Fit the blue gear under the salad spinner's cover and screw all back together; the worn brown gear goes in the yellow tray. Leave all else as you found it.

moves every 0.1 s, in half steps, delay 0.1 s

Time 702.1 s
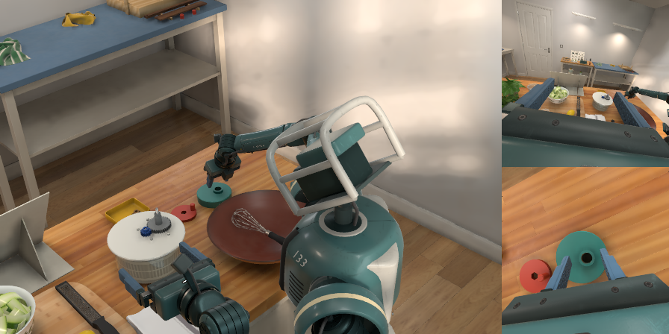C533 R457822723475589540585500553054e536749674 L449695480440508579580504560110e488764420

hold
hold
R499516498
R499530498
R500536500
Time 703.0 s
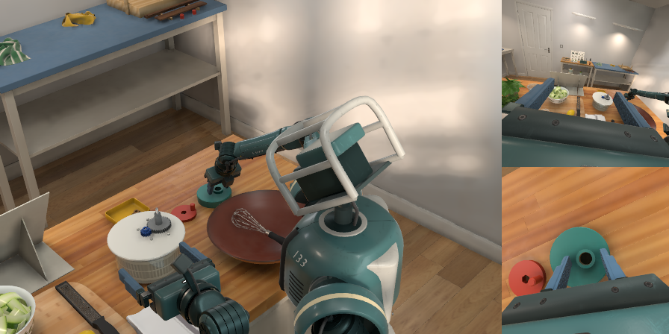C533 R457829723476588540585500553054e533750674 L449695480440508579580504560110e488764420

R500500500500500500460
R500498500500500500460
R500498500500500500460
R500500500500500500460
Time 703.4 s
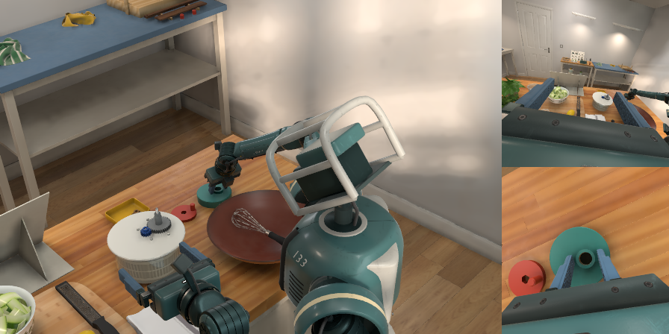C533 R457829723476589540585500553039e533750674 L449695480440508579580504560110e488764420

R500500500500500500466
hold
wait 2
R500484500
R497464497
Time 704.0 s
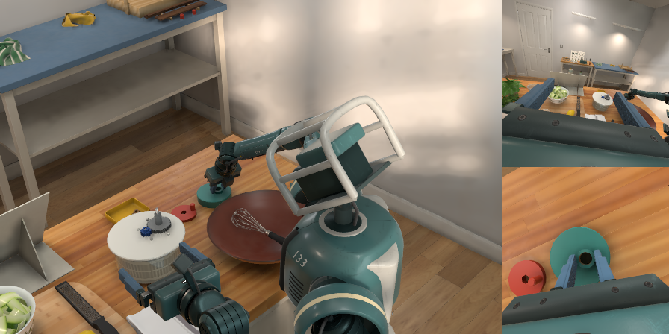C533 R457829723476588540585500553033e533750674 L449695480440508579580504560110e488764420

R493438485500496500500
R485424469500490500500
R474422449500486500500
R463428432499482498500
